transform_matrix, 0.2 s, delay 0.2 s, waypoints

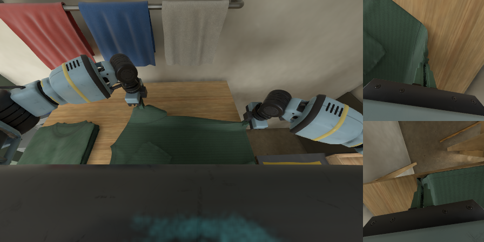R 475 -317 835, 22 0 -97, -97 -3 -22, 4. L 532 191 902, 7 1 -100, 100 2 7, 4. Base. Head 0 57. Camera 157 0 1352, 54 0 -84, 0 -100 0
right matrix: 0.026 -0.974 0.224 0.475 -1.000 -0.025 0.004 -0.317 0.001 -0.224 -0.975 0.835; gripper: 0.004
left matrix: -0.022 0.997 0.074 0.532 1.000 0.022 0.006 0.191 0.005 0.074 -0.997 0.902; gripper: 0.004
base: 0.000 0.000 0.000
head: 0.001 1.001

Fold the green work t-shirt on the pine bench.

right matrix: 0.025 -0.939 0.344 0.452 -1.000 -0.023 0.010 -0.317 -0.001 -0.344 -0.939 0.842; gripper: 0.003
left matrix: -0.013 0.996 0.092 0.460 1.000 0.013 0.005 0.190 0.004 0.092 -0.996 0.923; gripper: 0.000
base: -0.001 0.000 0.000
head: -0.001 0.998
